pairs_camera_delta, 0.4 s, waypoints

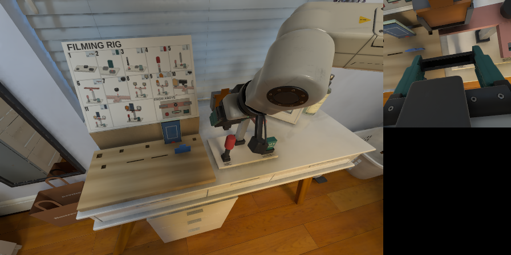R 103 -27 412, -14 19 97, 97 -16 17, 79. Base. Head 4 44. Camera 1255, 0 -72 -70

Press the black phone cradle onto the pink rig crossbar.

position x=+86 y=-38 z=+1 rotation rx=+0.0 ry=+0.1 rz=+0.1 grip=-12 | head pan=+0.1 tilt=+0.0
